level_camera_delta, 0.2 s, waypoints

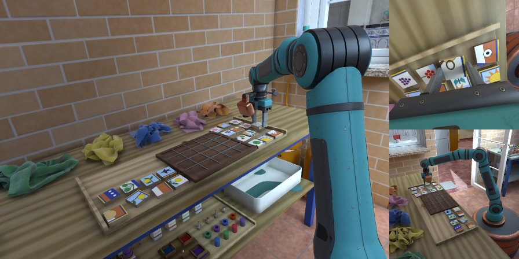R 274 402 1031, 0 100 0, 51 0 -86, 53. Camera 457, -3 37 93, 100 9 0

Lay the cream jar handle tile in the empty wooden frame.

R433476443500532500490
